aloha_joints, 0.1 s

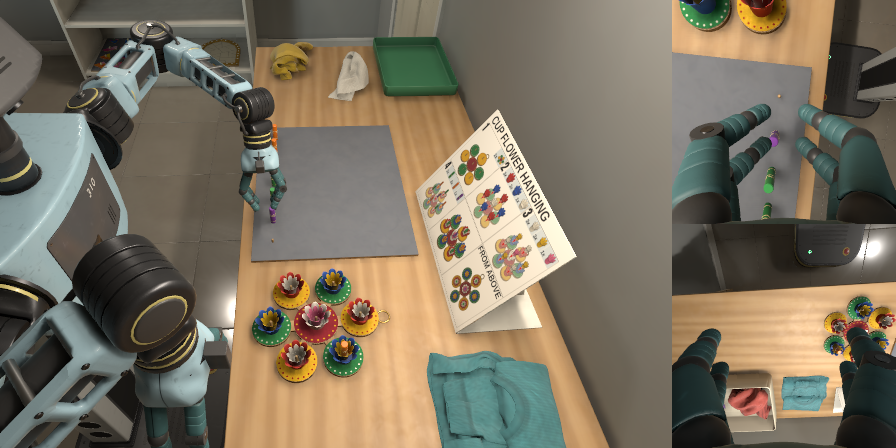R joints 156 66 -119 110 -55 112 134, 352 -299 363, 0 0 -100, 0 100 0, 112, tips 19 -66 131, 19 66 131, -19 66 131, -19 -66 131. L joints 106 88 -111 131 -78 68 -132, 364 238 109, 5 -38 -92, -99 -14 0, 24, tips 19 21 131, 19 -20 131, -19 -20 131, -19 20 131. Torso joints 650. Base. Camera 491 -485 881, 4 65 -76, 100 -2 3
[1.850, 1.527, -1.945, 2.280, -1.360, 1.187, -2.309, 0.22, 0.019, 0.021, 0.131, 0.019, -0.020, 0.131, -0.019, -0.020, 0.131, -0.019, 0.020, 0.131, 2.727, 1.150, -2.080, 1.920, -0.956, 1.953, 2.344, 1.00, 0.019, -0.066, 0.131, 0.019, 0.066, 0.131, -0.019, 0.066, 0.131, -0.019, -0.066, 0.131, 0.650, 0.000, 0.000, 0.000]

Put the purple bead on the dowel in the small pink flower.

[1.827, 1.588, -1.956, 2.285, -1.381, 1.193, -2.369, 0.22, 0.019, 0.021, 0.131, 0.019, -0.020, 0.131, -0.019, -0.020, 0.132, -0.019, 0.020, 0.131, 2.726, 1.150, -2.081, 1.920, -0.958, 1.952, 2.343, 1.00, 0.019, -0.066, 0.131, 0.019, 0.066, 0.131, -0.019, 0.066, 0.131, -0.019, -0.066, 0.131, 0.650, 0.000, 0.000, 0.000]
